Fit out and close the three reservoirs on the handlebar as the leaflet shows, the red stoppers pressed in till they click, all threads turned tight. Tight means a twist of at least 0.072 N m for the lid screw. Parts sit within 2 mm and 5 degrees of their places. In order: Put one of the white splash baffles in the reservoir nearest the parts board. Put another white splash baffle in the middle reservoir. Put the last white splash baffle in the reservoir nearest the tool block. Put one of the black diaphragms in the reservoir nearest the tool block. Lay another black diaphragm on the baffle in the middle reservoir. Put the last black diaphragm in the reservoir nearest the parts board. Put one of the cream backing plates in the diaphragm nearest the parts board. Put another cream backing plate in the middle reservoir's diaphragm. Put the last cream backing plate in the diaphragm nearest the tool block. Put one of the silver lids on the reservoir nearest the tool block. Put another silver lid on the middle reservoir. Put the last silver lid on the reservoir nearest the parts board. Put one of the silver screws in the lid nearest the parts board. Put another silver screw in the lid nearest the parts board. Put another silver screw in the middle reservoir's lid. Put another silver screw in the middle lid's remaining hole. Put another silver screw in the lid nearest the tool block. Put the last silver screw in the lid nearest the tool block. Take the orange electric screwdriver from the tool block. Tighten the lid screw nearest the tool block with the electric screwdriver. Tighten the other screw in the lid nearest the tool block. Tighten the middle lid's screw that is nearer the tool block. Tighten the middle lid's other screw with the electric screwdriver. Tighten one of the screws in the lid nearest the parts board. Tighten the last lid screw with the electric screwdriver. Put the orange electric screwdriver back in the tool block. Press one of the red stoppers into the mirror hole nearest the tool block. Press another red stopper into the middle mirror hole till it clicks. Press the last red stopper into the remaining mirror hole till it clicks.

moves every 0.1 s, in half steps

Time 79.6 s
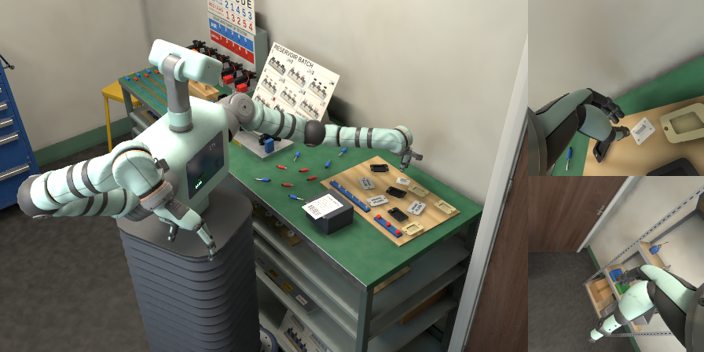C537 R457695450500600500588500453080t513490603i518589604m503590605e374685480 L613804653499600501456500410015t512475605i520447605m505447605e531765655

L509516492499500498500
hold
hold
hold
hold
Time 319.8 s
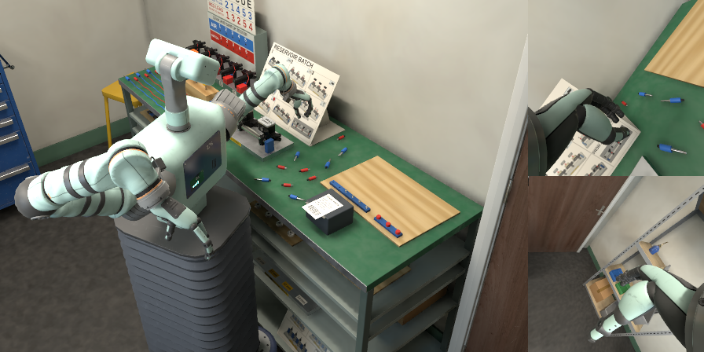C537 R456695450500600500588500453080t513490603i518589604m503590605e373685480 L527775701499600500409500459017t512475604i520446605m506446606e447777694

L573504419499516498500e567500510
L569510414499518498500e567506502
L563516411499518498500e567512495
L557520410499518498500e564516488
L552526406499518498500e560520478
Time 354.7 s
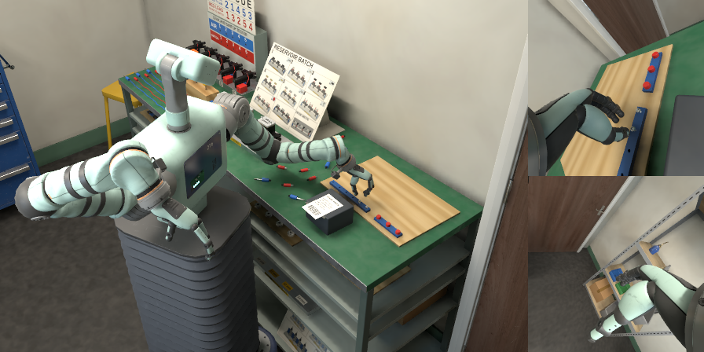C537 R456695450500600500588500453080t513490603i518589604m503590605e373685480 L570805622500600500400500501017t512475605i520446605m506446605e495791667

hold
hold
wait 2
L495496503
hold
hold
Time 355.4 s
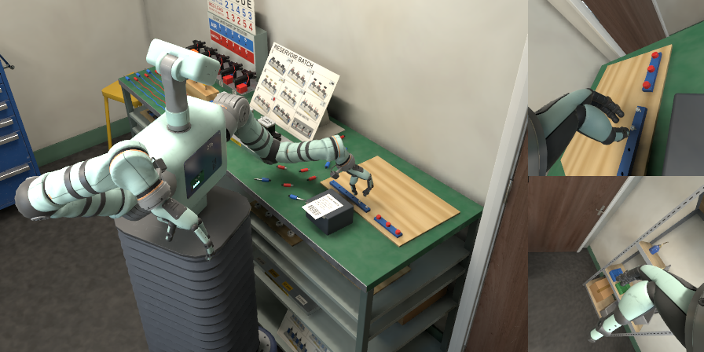C537 R456695450500600500588500453080t513490603i518589604m503590605e373685480 L570805622500600500400500501017t512475605i520446605m506446605e495791668

hold
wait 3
L498516501
L498532501
L498532501
L497524502
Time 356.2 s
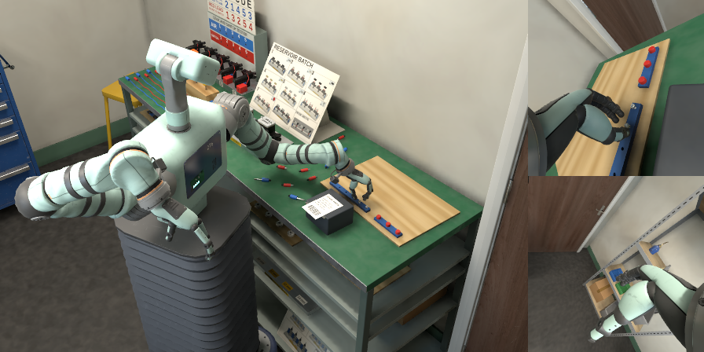C537 R456695450500600500588500453080t513490603i518589604m503590605e373685480 L570810622500600500400500501017t512475605i520446605m506446605e493792668

L498514501
L498506501
hold
hold
Lt500496500i500502500m500502500
Lt500494500i500504500m500505500
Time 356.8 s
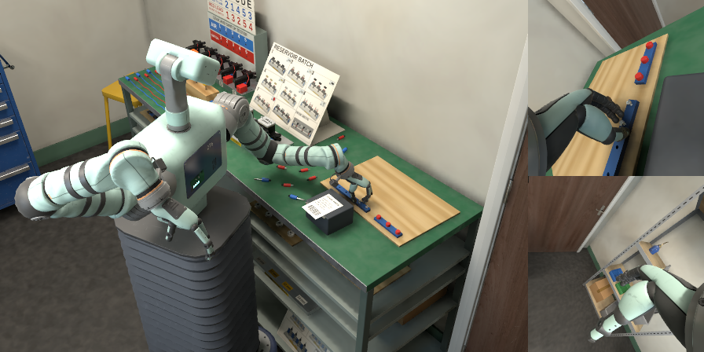C537 R456695450500600500588500453080t513490603i518589604m503590605e373685480 L570813622500600500400500501016t512475605i520446605m506447605e492792668

Lt500494500
Lt500494500i500504500m500505500
Lt500495500i500504500m500505500
Lt500495500i500504500m500505500
Lt500498499i499500500m499500500
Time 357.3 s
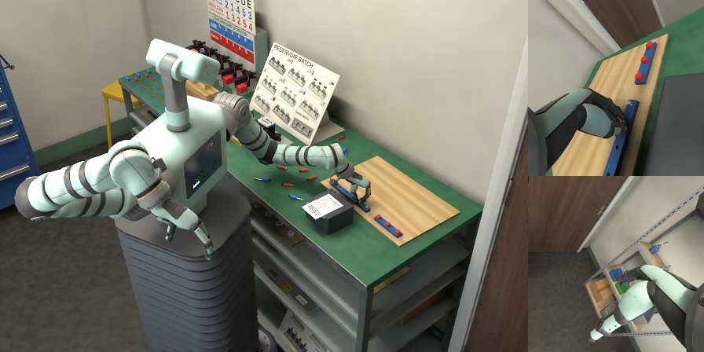C537 R456695450500600500588500453080t513490603i518589604m503590605e373685480 L570813622500600500400500501003t512468605i520451605m506454605e492792668

Lt501498499
hold
L501494502i500501500
L500492500m500501500
L498490501t500499500
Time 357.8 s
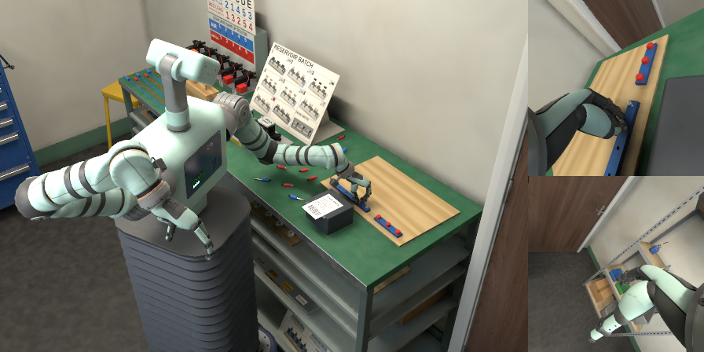C537 R456695450500600500588500453080t513490603i518589604m503590605e373685480 L570813622500600500400500501003t513467605i520450606m505453605e492792668

L498488501
Li500501499
hold
hold
hold
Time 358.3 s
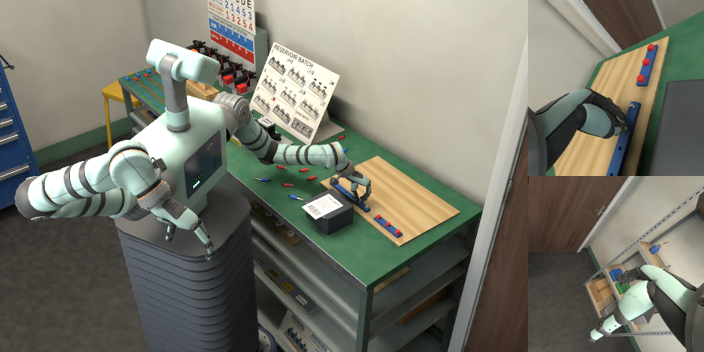C537 R456695450500600500588500453080t513490603i518589604m503590605e373685480 L570811622500600500400500501003t512468605i520450605m505453605e493792668

hold
hold
L498476504500498500500
L496452508500496500500
L491436526500494500500
L483428546499490498500
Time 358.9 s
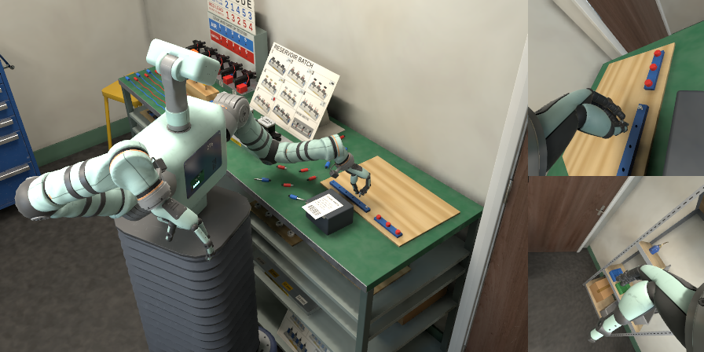C537 R456695450500600500588500453080t513490603i518589604m503590605e373685480 L569805624500600500400500499003t513467605i520450605m505453605e494791668

L472432565499488498500
L466442581502488499500
L462454589502486499500
L460462593500486500500
L458466594500488500500
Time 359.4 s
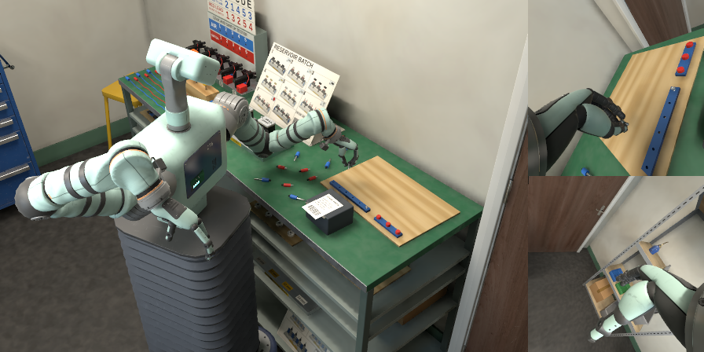C537 R456695450500600500588500453080t513490603i518589604m503590605e373685480 L560789646502600499401502487003t513467605i520450605m505453605e487789677

L455468594502486499500
L452472593502486499500
L450472593502486499500
L447472589502486499500
L446474588500488500500e437486524
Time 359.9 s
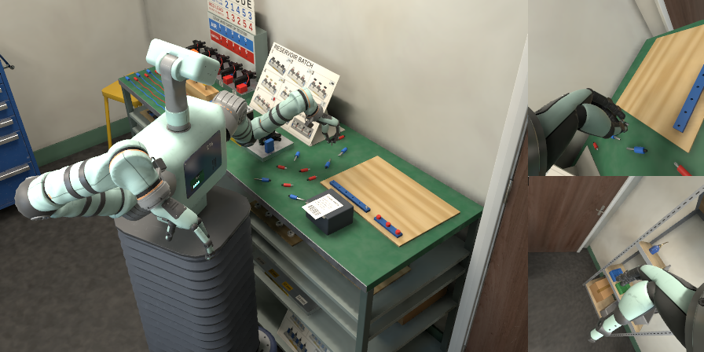C537 R456695450500600500588500453080t513490603i518589604m503590605e373685480 L547781671504600499403504475003t513467605i520450605m505453605e470784689

L443474587500488500500e436488517
L439472585502486499500e435484515
L437472582502486499500e436484512
L434472581502486499500e438484509
L433472580502486499500e437484504
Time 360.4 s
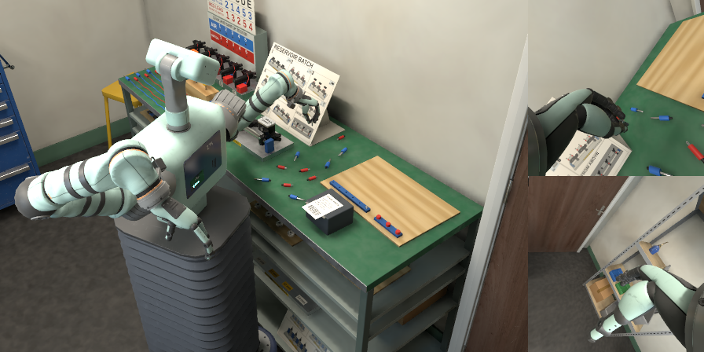C537 R456695450500600500588500453080t513490603i518589604m503590605e373685480 L531774693506600500407506463003t513467605i520450605m505453605e453781692

L431472576502486499500e441482502
L427474574503486501500e441482499
L426474572501486502500e444482497
L424472569500488500500e448482495
L423472568502486499500e448484492
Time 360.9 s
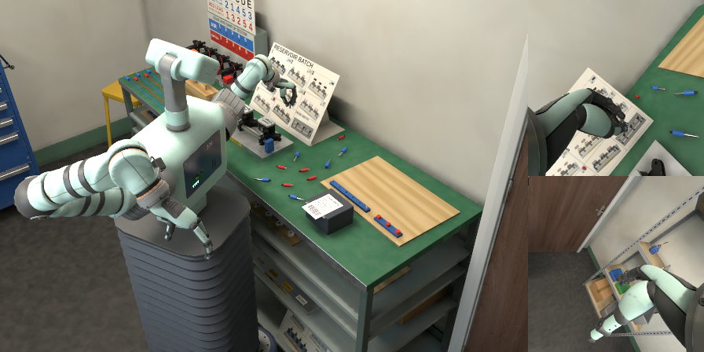C537 R456695450500600500588500453080t513490603i518589604m503590605e373685480 L511767713507600501412507452003t513467605i520450605m505453605e437776691

L420474564502486499500e453484491
L419474563502486499500e457484491
L419476563502486499500e459484489
L421478559502488499500e467484491
L427482553501488502500e473488492
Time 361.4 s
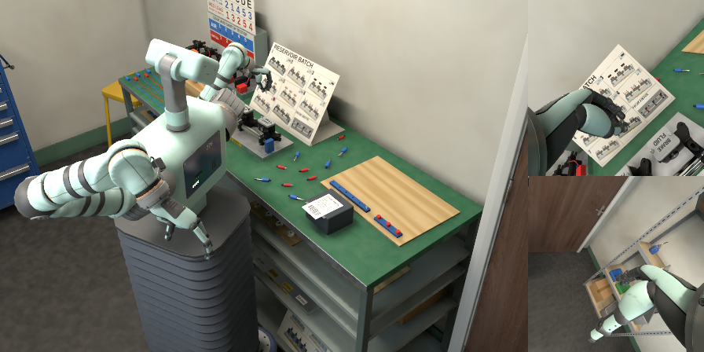C537 R456695450500600500588500453080t513490603i518589604m503590605e373685480 L488760731509600503419509442003t513467605i520450605m505453605e426772688

L437488546501490502500e478490493
L454496532502492499500e486500490
L474504518e497506492
L491504508501498502500e499506496
Le500500500
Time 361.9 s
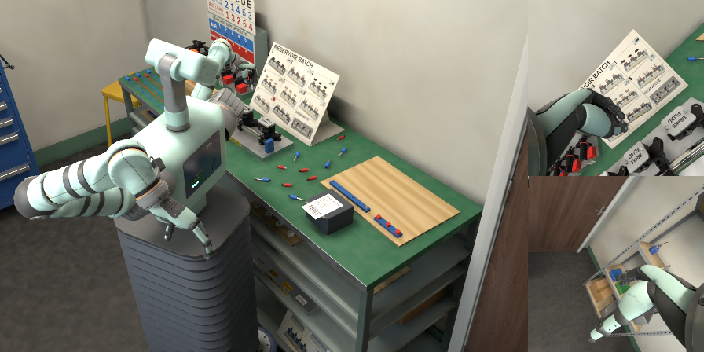C537 R456695451500600500588500453080t513490603i518589604m503590605e373685480 L477760739509599504423510437003t513467605i520450605m505453605e423772686

L502498499
hold
hold
hold
L504498499
L506498498
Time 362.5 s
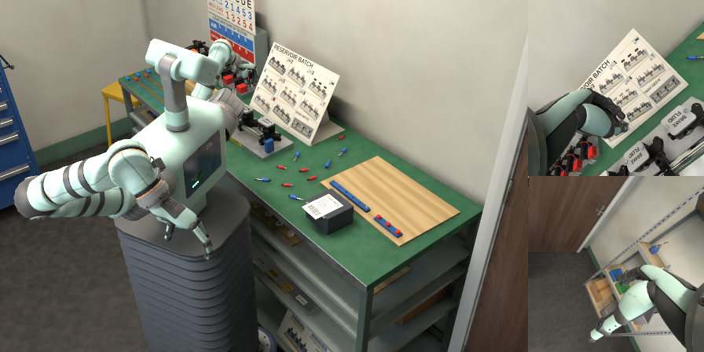C537 R456695451500600500588500453080t513490603i518589604m503590605e373685480 L477760738509600504423509437003t513467605i520450605m505453605e422772686

hold
hold
hold
B496502500
B487506500
B474512501
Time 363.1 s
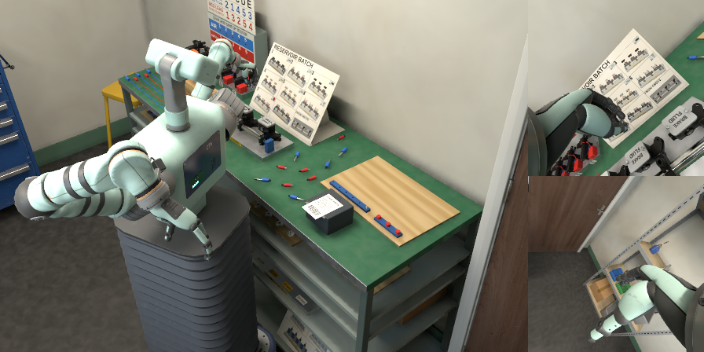C537 R456695451500600501588500453080t513490603i518589604m503590605e372685482 L477760739509600504423509437003t513467605i520450605m505453605e421772689

B462518501
B454522501
B449524501
B448524501
B452522501
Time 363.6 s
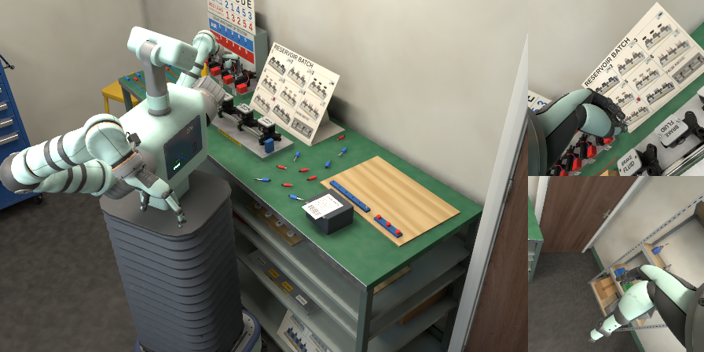C537 R437694476501600500588499453080t513490603i518589604m503590605e356685504 L458760764509600504423509437003t513467605i520450605m505453605e404772711

B460518501
B471514501
B484508500
hold
hold
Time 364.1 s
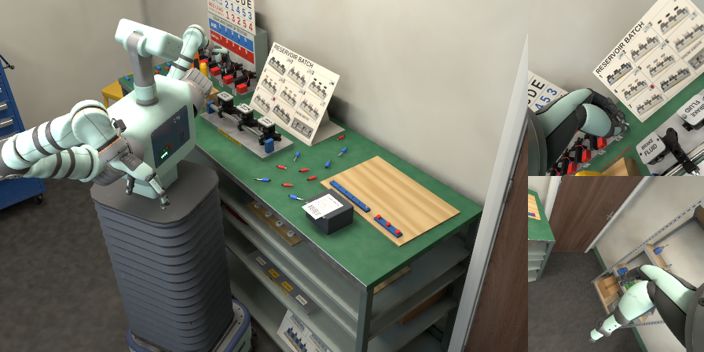C537 R429694488501600500588499453080t513490603i518589604m503590605e348686515 L449761776509600503423509437003t513467605i520450605m505453605e395772723

hold
hold
hold
hold
hold
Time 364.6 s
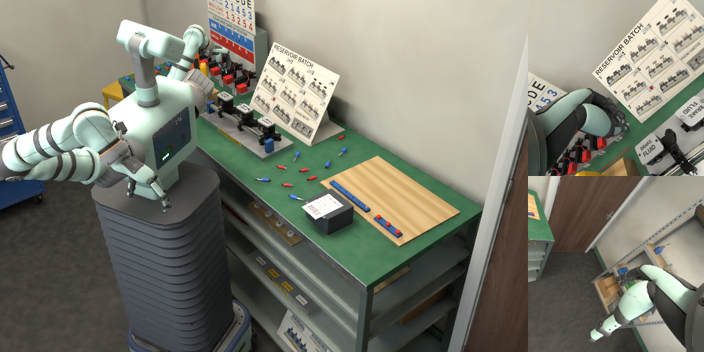C537 R429695487501600500588500453080t513490603i518589604m503590605e347685515 L449760775509600504423509437003t513467605i520450605m505453605e395772722

hold
hold
hold
L502516499
L501538502
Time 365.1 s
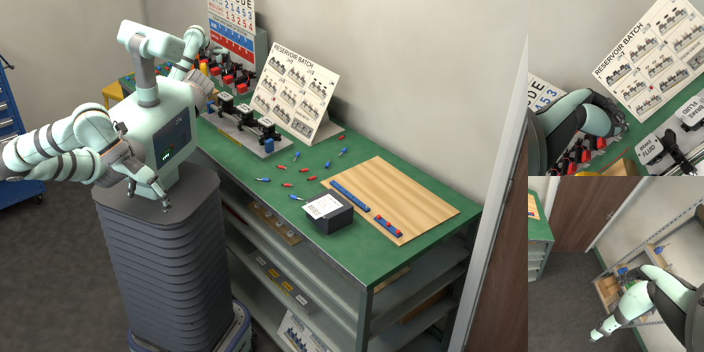C537 R430695486500600500588500453080t513490603i518589604m503590605e347685515 L450762774509600504423509437003t513467605i520450605m505453605e396773722

L501560502e531554467
L503576501e543564456
L504580499e544562451
L503576498e541552453
L503558498e531538464
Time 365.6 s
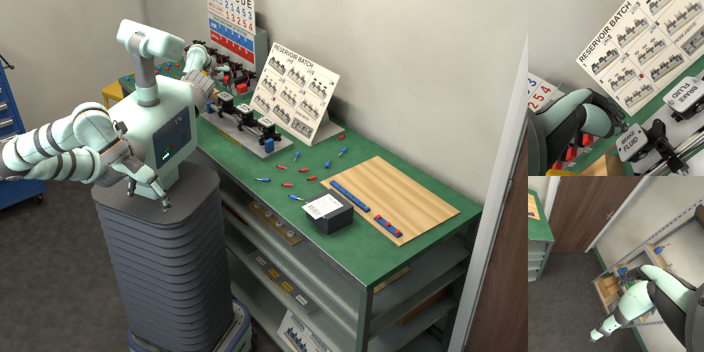C537 R430695487500600500588500453080t513490603i518589604m503590605e347685515 L450782775509600504423509437003t513467605i520450605m505453605e406788710

L502536499
L500516500
hold
hold
hold
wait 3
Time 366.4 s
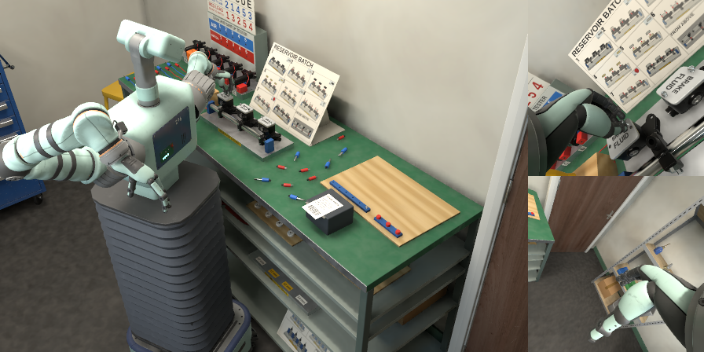C537 R430695487500600500588500453080t513490603i518589604m503590605e347685515 L450787774509600504423509437003t513467605i520450605m505453605e409791707

L504502499503500505500
L504504499505500511500
L504504499503500512500
L504502499502498511500
hold
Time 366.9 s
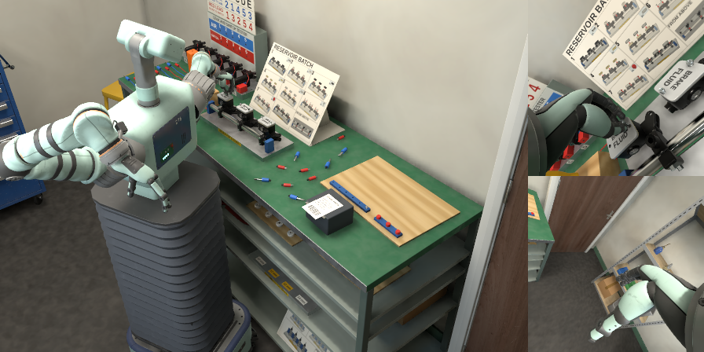C537 R430695487500600500588500453080t513490603i518589604m503590605e347685515 L450788774501600507423505437003t513467605i520450605m505453605e409791707

L501498502499500503500
hold
hold
L502498499
hold
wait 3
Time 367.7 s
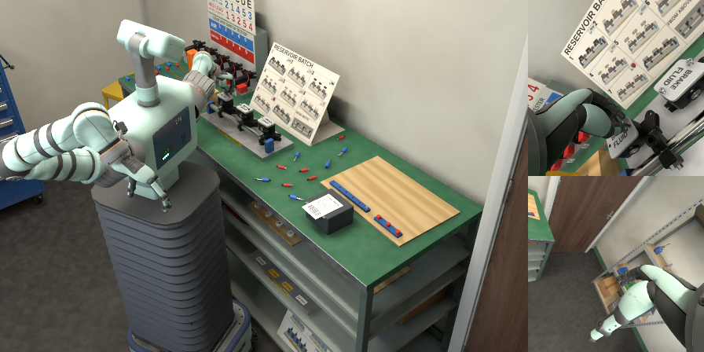C537 R430695487500600500588500453080t513490603i518589604m503590605e347685515 L450788774500600506423504437003t513467605i520450605m505453605e409791708

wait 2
L500498500
L500500500501500502500
L500502500
L502504499
L503504501
L501504502
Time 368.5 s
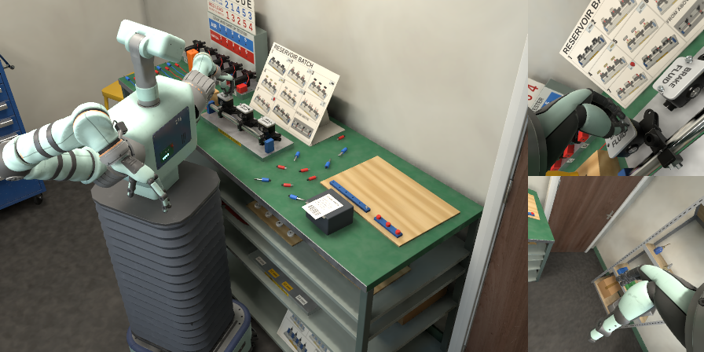C537 R430695486500600500588500453080t513490603i518589604m503590605e347685515 L450789775499600507423504437003t513467605i520450605m505453605e410792707

hold
hold
hold
hold
L502498499
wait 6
L500500500
L500502500
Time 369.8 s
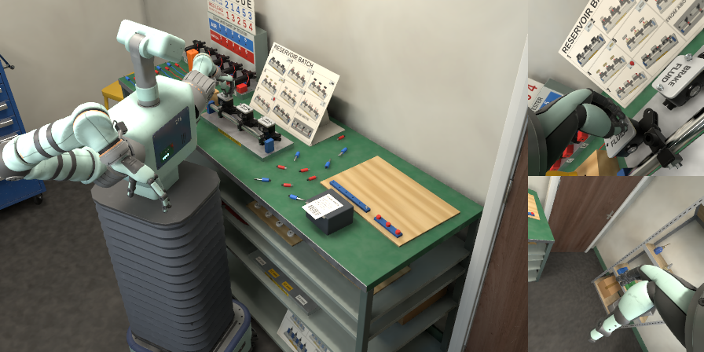C537 R430695487500600500588500453080t513490603i518589604m503590605e347685515 L450790775499600507423504437003t513467605i520450605m505453605e410792707

L500504500
L503504501
Lt500499500
Lt500501500i500499500m500499500
L500498500t500502500i500498500m500498500
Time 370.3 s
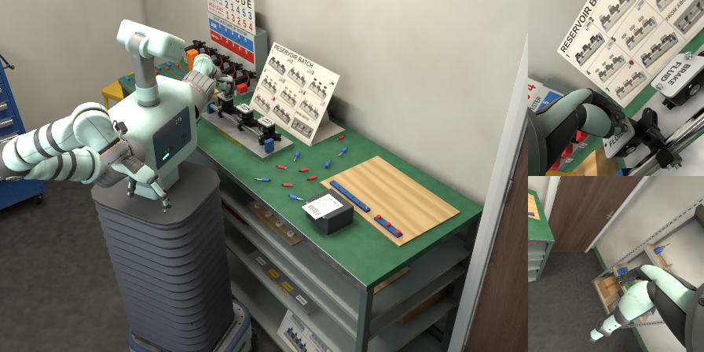C537 R430695487500600500588500453080t513490603i518589604m503590605e347685515 L450791775499600507423504437004t512468605i520450605m505453605e410792706

Lt500502500i500497500m500497500
Lt500503500i500497500m500497500
Lt500507500i500495500m500494500
Li500497500
Li500499500
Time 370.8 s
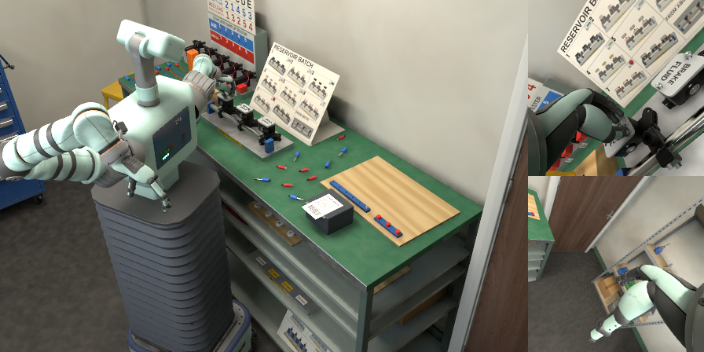C537 R430695487500600500588500453080t513490603i518589604m503590605e347685515 L450791775499600507423504437017t512475605i520445605m505446605e410792706

Li500501500
hold
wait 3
L503478498500502500500e497492514
L511456495e490482528
L532446486498504501500e489476537
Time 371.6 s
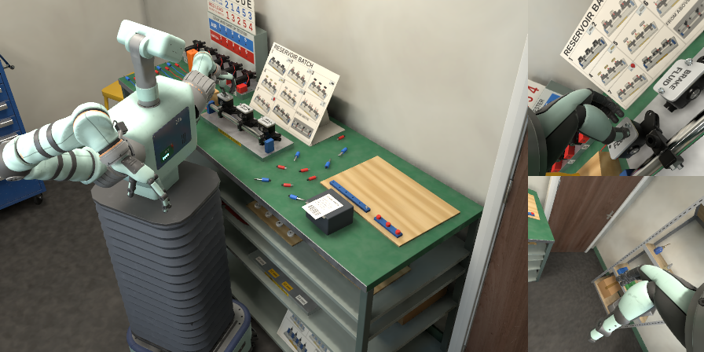C537 R430695487500600500588500453080t513490603i518589604m503590605e347685515 L451787774499600507422504437018t512476605i520446605m505446605e409791709

L557446474497508499500e495472539
L576452463499510498500e505474540
L587458458500510500500e514476542
L591464453497510499500e525478544
L592468450497510499500e532478544
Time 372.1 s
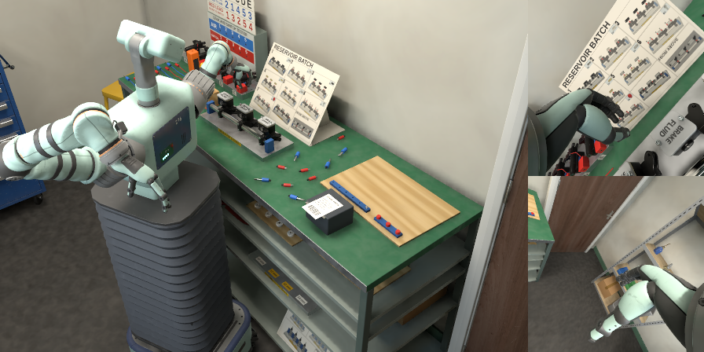C537 R430695487500600500588500453080t513490603i518589604m503590605e347685515 L471775764499600506417503444018t512476605i520446605m505446605e411783720

L593474449499510498500e538478542
L592476447499510498500e546478539
L591478446499510498500e552476537
L592480443499510498500e558476536
L591482441499510498500e565476531
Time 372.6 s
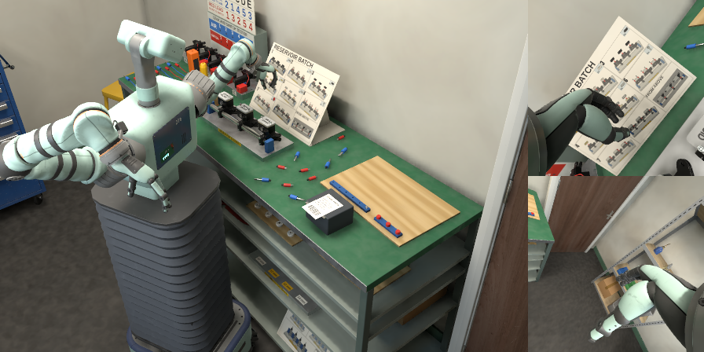C537 R430695487500600500588500453080t513490603i518589604m503590605e347685515 L496769749499600506413502452018t512476605i520446605m505446605e424777732

L589484439499510498500e568476526
L586486435496510498500e571476519
L584488431496510498500e575478514
L583490430499510498500e576478509
L580494426499510498500e577478503
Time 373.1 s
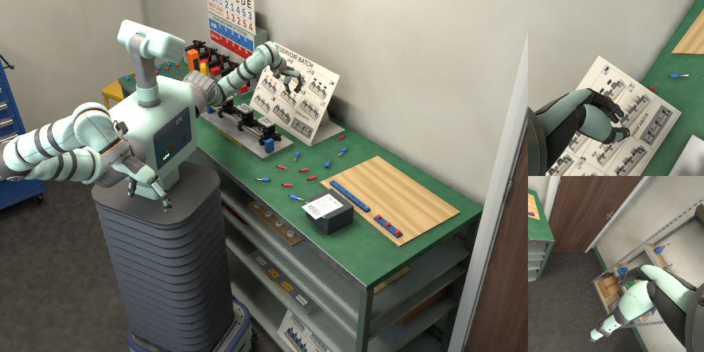C537 R430695487500600500588500453080t513490603i518589604m503590605e347685515 L520766732499600505409501460018t512476605i520446605m505446605e444769737

L577496424499510498500e577480496
L573498422498510497500e575482490
L570500419498510497500e574484484
L565502415497510499500e575486478
L562506412497510499500
